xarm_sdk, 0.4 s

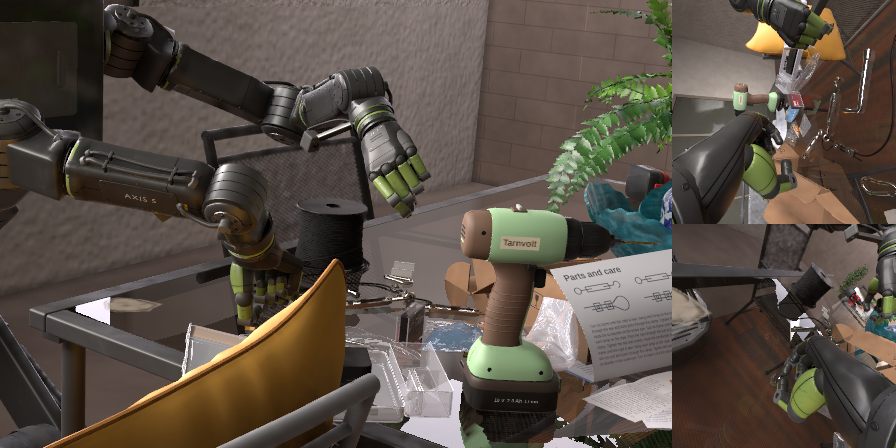R 554 -17 5, 0 6 -100, -33 94 5, 0, tips 18 36 106, 19 54 107, 6 45 63, -10 42 57, -22 41 51. L 610 250 119, 56 24 -80, -47 88 -6, 13, tips 17 -27 106, 17 -67 107, 7 -43 74, -10 -40 66, -21 -40 59. Camera 1436 -1062 481, -57 78 -24, 80 60 7
right.set_servo_cartesian([553.7, -16.9, 5.1, 176.9, 0.8, -160.8])
right.set_gripper_position(0)
right.move_thumb(18.2, 36.3, 105.7)
right.move_index(18.9, 53.9, 107.3)
right.move_middle(6.5, 45.0, 62.9)
right.move_ring(-10.5, 42.2, 56.6)
right.move_little(-21.9, 41.4, 51.3)
left.set_servo_cartesian([610.0, 250.0, 118.8, -175.8, 37.0, -149.7])
left.set_gripper_position(116)
left.move_thumb(17.1, -27.2, 106.2)
left.move_index(17.2, -67.3, 107.4)
left.move_middle(6.5, -43.3, 73.9)
left.move_ring(-10.1, -40.0, 66.0)
left.move_little(-21.3, -39.6, 59.0)

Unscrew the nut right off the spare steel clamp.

right.set_servo_cartesian([553.3, -18.4, 3.6, 177.5, 0.6, -159.1])
right.move_thumb(18.7, 41.5, 103.4)
right.move_index(19.8, 48.3, 104.3)
right.move_middle(6.5, 45.0, 63.0)
right.move_ring(-10.7, 42.4, 56.4)
right.move_little(-21.4, 41.4, 51.2)
left.set_servo_cartesian([609.9, 249.5, 118.8, -175.8, 37.0, -149.7])
left.set_gripper_position(120)
left.move_thumb(17.1, -26.6, 106.1)
left.move_index(17.3, -67.9, 107.6)
left.move_middle(6.6, -43.6, 73.3)
left.move_ring(-10.2, -40.6, 65.4)
left.move_little(-21.7, -39.6, 58.3)
